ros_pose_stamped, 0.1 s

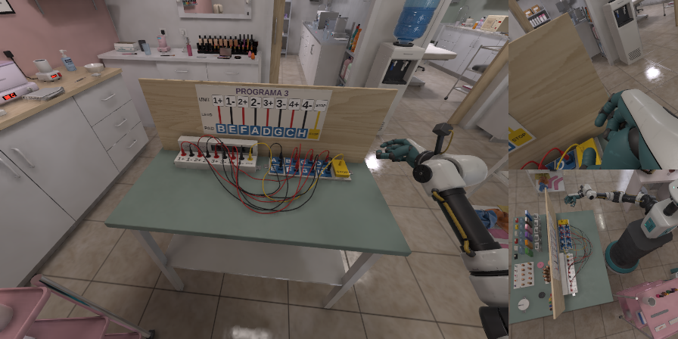R 633 -487 182, 64 59 -49, 68 -73 1, 18, tips 17 24 107, 17 70 108, 6 43 74, -10 40 66, -21 39 59. Base. Head -6 35. Camera 141 -14 567, 74 -8 -67, -10 -99 1
pose: {position: {x: 0.6327, y: -0.4871, z: 0.1815}, orientation: {x: -0.802, y: -0.317, z: -0.473, w: 0.183}}
gripper: {position: 0.0180}
thumb: {thumb_x: 0.0168, thumb_y: 0.0239, thumb_z: 0.1065}
index: {index_x: 0.0168, index_y: 0.0702, index_z: 0.1078}
middle: {middle_x: 0.0060, middle_y: 0.0435, middle_z: 0.0743}
ring: {ring_x: -0.0097, ring_y: 0.0404, ring_z: 0.0661}
little: {little_x: -0.0215, little_y: 0.0389, little_z: 0.0594}
base: {forward: 0.0000, left: 0.0000, turn_left: 0.000}
head: {pan: -0.101, tilt: 0.603}

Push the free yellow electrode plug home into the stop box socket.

finished: true
